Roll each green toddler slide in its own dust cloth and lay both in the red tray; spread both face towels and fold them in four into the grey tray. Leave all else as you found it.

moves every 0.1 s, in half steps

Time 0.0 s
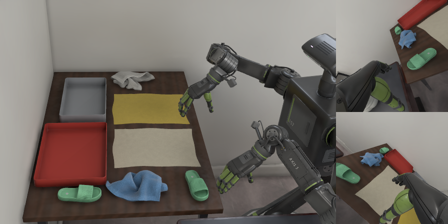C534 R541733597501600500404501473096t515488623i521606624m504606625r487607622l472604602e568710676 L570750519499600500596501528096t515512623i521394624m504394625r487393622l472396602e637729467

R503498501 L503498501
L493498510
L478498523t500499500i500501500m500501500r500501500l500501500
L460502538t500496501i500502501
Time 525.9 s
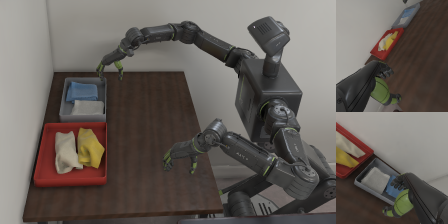C534 R450743674500600501400500495065t515507625i521587626m504587625r487587622l472590609e536704720 L525750536500600501592500460061t515491625i521415625m504415625r487415622l472412609e613721492

R529482529500506500500i500505500m500505500 Lt500505500i500495500m500495500r500495500l501499500
R529482529500508500500t500492500i500508500m500508500r500508500l500507497e521486526 Lt500509500i500491500m500491500r500491500l501494498
R527482530500508500500t500494500 Lt500506500i500495500m500494500r500494500l500494498
R526482528500506500500t500492500i500508500m500508500r500507500l500506497 Lt500509500i500491500m500491500r500491500l499490496
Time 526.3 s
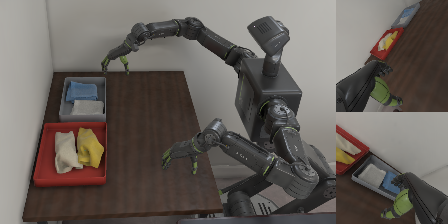C534 R456740680500600500400500500083t515498625i521596626m504596625r487596622l472597606e540701726 L525750536500600501592500460080t515501625i521406625m504406625r487405622l473405607e613721492

R529482529500506500500t500494500i500506500m500506500r500506500
R529482529500506500500t500493499i500506499m500508500r500508500l500505498 Lt500508499i500492500m500492500r500492500l500493496
R526482528500506500500t500494499i500505499m500507500r500507500l500504498 Lt500506499m500494500r500494500
R522484523i500504499l500503498 Lt500505499i500495499m500494500r500494500l500495497
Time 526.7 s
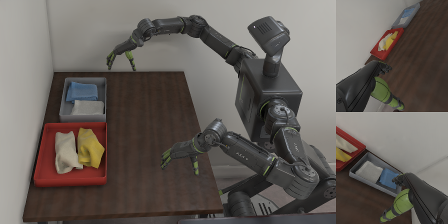C534 R461736686499600500400499505096t515490624i521604625m504605626r487606622l472603603e545701731 L525750536500600501592500460096t515510624i521396625m504396625r487396622l473400605e613721492

R516490517500504500500i500503499l500502499 Lt500503499
R510494508 Ll499496498
hold
hold
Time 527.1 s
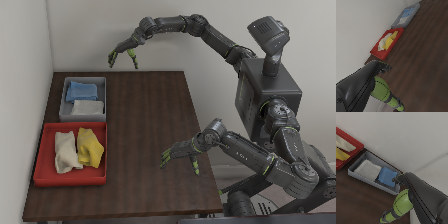C534 R463735687500600501400500506096t515488623i521604625m504606626r487607622l472604602e547701733 L525750536500600501592500460096t515512623i521394624m504394625r487393622l472396602e612721492

hold
hold
hold
hold
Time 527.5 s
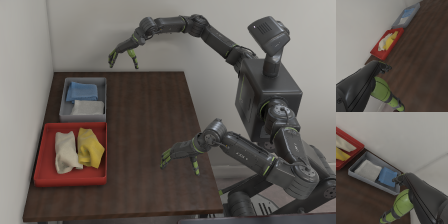C534 R463735687500600501400500506096t515488623i521604625m504606626r487607622l472604602e547701733 L525750536500600501592500460096t515512623i521394624m504394625r487393622l472396602e612721492

hold
hold
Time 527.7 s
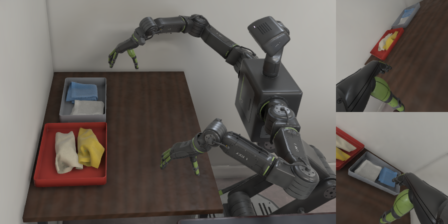C534 R463735687500600501400500506096t515488623i521604625m504606626r487607622l472604602e547701733 L525750536500600501592500460096t515512623i521394624m504394625r487393622l472396602e612721492

hold
hold
hold
hold
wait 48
done
